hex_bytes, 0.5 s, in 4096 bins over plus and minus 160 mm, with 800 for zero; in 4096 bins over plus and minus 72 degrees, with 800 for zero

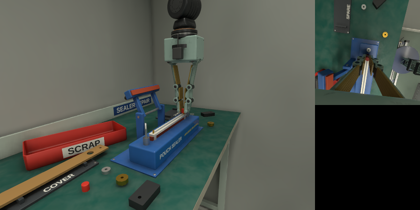R 95 152 621, 0 100 0, 85 0 -53, 14. Camera 257, -1 23 97, 100 3 0

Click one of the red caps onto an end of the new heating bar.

8028018D2800800800FFF
